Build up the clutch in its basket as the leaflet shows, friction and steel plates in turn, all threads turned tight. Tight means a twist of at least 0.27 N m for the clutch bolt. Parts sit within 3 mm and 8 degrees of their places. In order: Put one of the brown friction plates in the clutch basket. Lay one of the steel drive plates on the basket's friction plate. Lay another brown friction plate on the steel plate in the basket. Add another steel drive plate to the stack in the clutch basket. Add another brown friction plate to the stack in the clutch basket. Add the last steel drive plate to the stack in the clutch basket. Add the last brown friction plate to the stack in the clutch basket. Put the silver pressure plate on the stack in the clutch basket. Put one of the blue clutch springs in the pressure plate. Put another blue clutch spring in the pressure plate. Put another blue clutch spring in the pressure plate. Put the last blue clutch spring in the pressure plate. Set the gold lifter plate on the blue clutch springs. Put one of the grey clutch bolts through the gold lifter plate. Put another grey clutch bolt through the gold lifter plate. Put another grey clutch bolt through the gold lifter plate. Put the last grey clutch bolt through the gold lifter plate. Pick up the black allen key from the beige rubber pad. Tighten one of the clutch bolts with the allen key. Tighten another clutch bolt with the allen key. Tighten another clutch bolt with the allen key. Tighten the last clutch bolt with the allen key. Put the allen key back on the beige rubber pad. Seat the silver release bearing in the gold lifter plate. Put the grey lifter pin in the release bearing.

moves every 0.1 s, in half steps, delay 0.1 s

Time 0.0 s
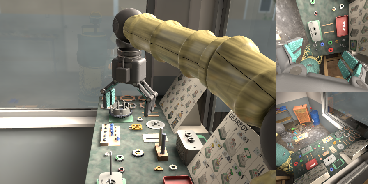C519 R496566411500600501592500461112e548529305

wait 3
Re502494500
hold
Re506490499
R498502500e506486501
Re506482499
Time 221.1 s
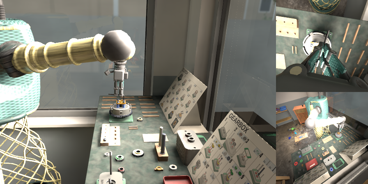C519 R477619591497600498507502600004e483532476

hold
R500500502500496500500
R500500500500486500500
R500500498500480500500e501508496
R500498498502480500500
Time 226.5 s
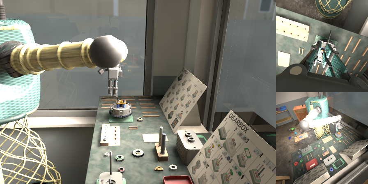C519 R470613576498600500491500600015e475535459

R506538458
R496542481
R480532511
R462514543
R462502570500498500500e544476579
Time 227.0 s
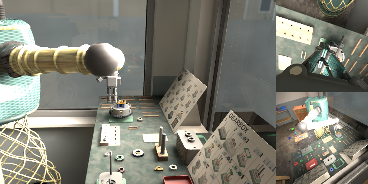C519 R468622571500600500491500600000e472540452

R483498595500496500500e553472604
R521500596e547474603
R562500581500498500500e532482577
R587500546502498500500e515498536
R598498503502498500500e499510492
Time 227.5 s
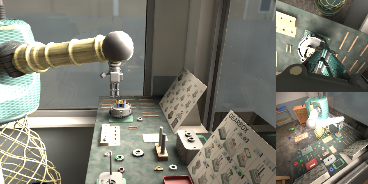C519 R473622594500600499489501599000e484533477

R590498460502498498500e483516449
R567500424502498498500e468520423
R529498407500496498500e458524406
R485498401
R444500418500498500500
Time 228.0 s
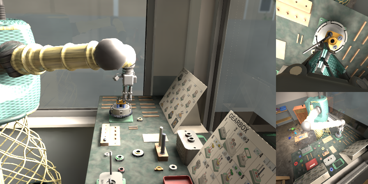C519 R490621577500600500486500599000e478537463

R414498448500498500500
R402498491498498500500e492508487
R402500535498496500500
R428500571
R465500596498498502500
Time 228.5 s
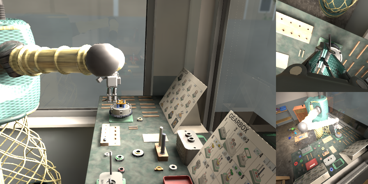C519 R467622573501600500484500599000e473540453

R507500600500498502500e552470612
R549500589e537484586
R579500555502498502500e520496549
R599500517502496500500e505508509
R596500474e488514466
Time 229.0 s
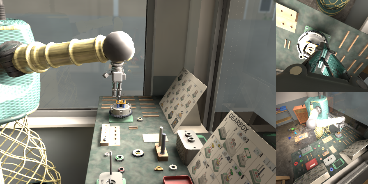C519 R477622594499600499482500598000e484533478

R575500435500498500500e474518434
R540498411e462524410
R499498401500498498500e450526394
R456498409500496498500e447526402
R420498437e457524428
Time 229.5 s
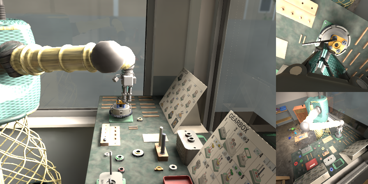C519 R488622574500600500479500598000e476539459

R404498479498498500500
R402498523498498500500
R419500562
R451500590500496502500e556468606
R493500600500496502500e555474614
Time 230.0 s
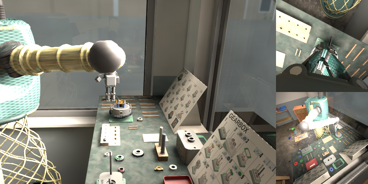C519 R465621577501600500477500597000e475538457

R536502594e543478601
R572500568502498500500e525492566
R595498531502496500500e509502523
R597500487e493510477
R584500447502498500500e478518441
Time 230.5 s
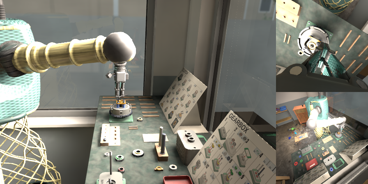C519 R481621594500600499474501597000e484534478

R552500416e463522412
R511498401500498498500e451524397
R468498407e448528402
R429498428498496498500e454526419
R406498465498496500500
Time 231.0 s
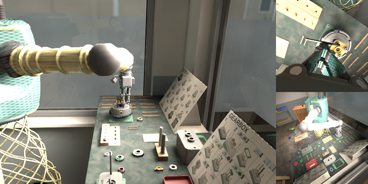C519 R485622571500600501473499596000e474540455

R400498511
R412500553
R440500585e554466594
R481500598e556468608
R525500598e548478605
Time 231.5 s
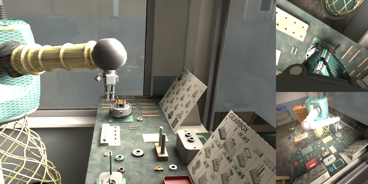C519 R465621581500600500471500596000e477537462

R562500577
R589500542
R597500499
R590500458e483520449
R563500424502498498500e468528421
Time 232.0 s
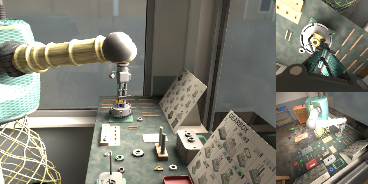C519 R485622592499600499471501596000e484534477

R523498402e453526397
R479498402500500498500e447526396
R438498419e451524417
R413498456e468516449
R402498495e493504489
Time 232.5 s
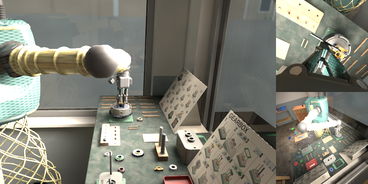C519 R482622569500600501471499596000e472541452

R414500521
R446500529
R470500524
hold
hold
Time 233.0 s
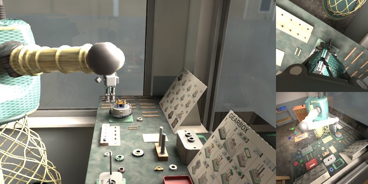C519 R466622573501600500470500596000e474540455

hold
hold
hold
R500498502
hold
R499498504
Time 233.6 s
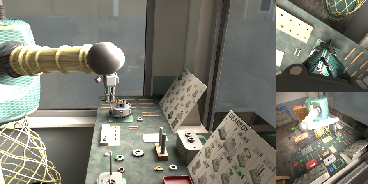C519 R466621573500600500470500596000e474539455

hold
hold
hold
R500488498
R502474498500500500526
R505468505501496494500
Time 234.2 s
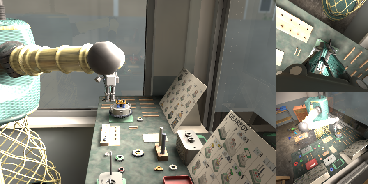C519 R466620573500600500470500596000e474539455

R508470513504492488500
R507480521506490485500
R505494523506490485500
R504500517504494488500
Re504506503
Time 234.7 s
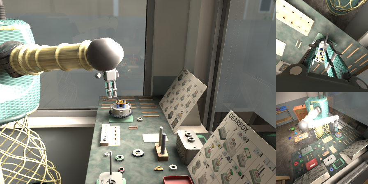C519 R468614577511599504463500593026e474536457

R501500504500498498500
hold
hold
hold
hold
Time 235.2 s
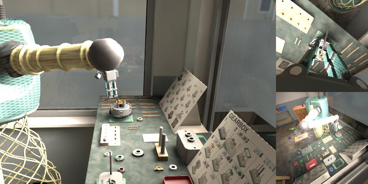C519 R468615578513599505462500593026e474537457

hold
R498500500
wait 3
R498510498502496500500
R499520496502494500500
R500522498
R500520500
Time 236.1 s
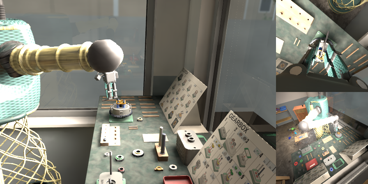C519 R468617577512599506460500592026e474538456

R500514502
hold
hold
R498498500500498500474
hold
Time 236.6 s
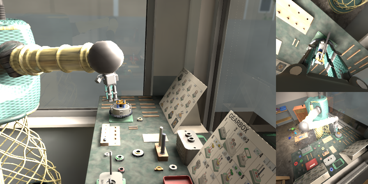C519 R468620577512599506460499592026e474539456

hold
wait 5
R500500502
hold
hold
R501498506493514507500
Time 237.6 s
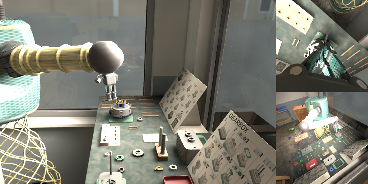C519 R468620577512599506459500591004e474539456

R500494512488528517500
R502494516489534521500
R502494514494534517500e513498524
R501498510499534510500
R499500510499534504500
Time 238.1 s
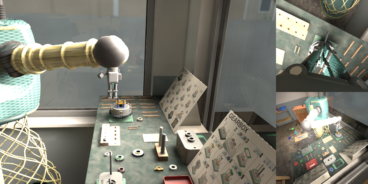C519 R469618580497600497484502599004e478536464

R499500510500534500500
R499500510498532500500
R499500506500520500500
R499500504500508500500
hold
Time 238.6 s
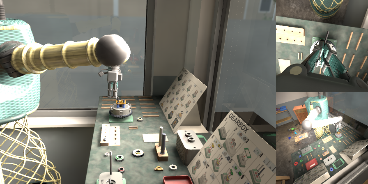C519 R469618582496600498508503600004e479535466

hold
R499500506500516500500
R501500510500532500500e503504504
R500500512500538500500
R502500512500540500500
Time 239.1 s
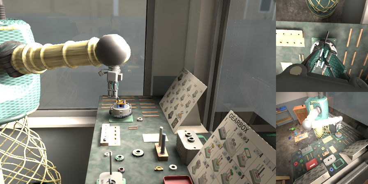C519 R469618583496600498520503598004e479535467

R503500510500540500500
R503500510500536500500
R501500506500522500500
hold
hold
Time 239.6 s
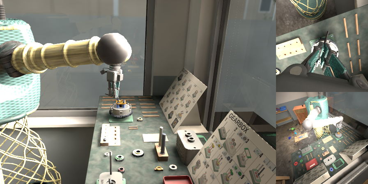C519 R470618585495600500550503587004e480533468

R501500504500518500500
R505500509500534500500e503506506
R507500509498538500500
R507500509500538500500
R509500509500540498500
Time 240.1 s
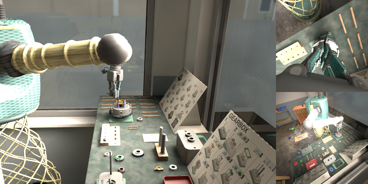C519 R471618587495600501565503576004e481534469

R509500507500538498500
R505500505500522500500
hold
hold
R504500503500518500500
